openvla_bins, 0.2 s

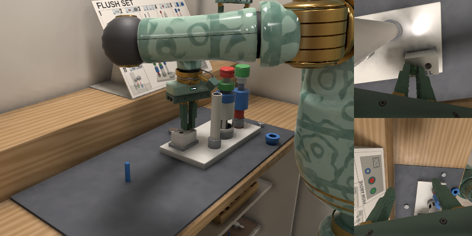R 181 -300 1228, 0 93 37, 93 14 -33, 68. L 30 16 1018, -1 93 38, -88 18 -45, 13. Base. Camera 483, 1 -93 -38

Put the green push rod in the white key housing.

128 128 128 128 128 128 158 128 128 128 128 128 128 52 128 128 128
